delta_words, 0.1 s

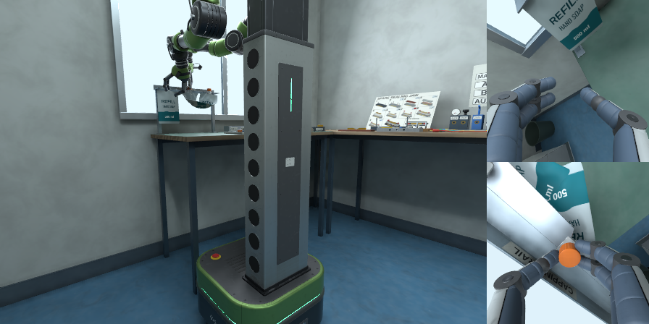R -331 -242 1552, -1 100 0, -4 0 -100, 18, tips 0 -17 144, 12 17 146, -12 18 146. L -363 -182 1283, -56 66 49, 80 59 11, 32, tips 0 25 146, 12 -24 147, -12 -24 147. Base. Camera 864, 0 15 99, 100 1 0

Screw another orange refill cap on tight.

R left 1 up 1 away 1 cw 30 tipright 1 close 15t500512496i500489497m500492497 L right 0 close 1i500500499m500500500 B500500500
